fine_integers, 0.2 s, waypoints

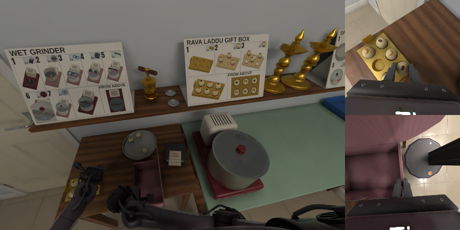R 273 108 873, 1 -21 -98, -100 -4 0, 5. L 453 370 850, 33 40 -86, 77 -64 0, 34. Base. Head -9 46. Camera 133 -9 1602, 69 -11 -72, -15 -99 0
27275,10788,87329,21526,-20741,2270,547,45292,36985,84971,-25622,-11915,-7102,3437,0,0,0,-1512,8007

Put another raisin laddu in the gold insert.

27276,10774,87337,21528,-20738,2265,0,45393,37000,83586,-25630,-11921,-7122,3293,2,-5,-1,-1508,8009
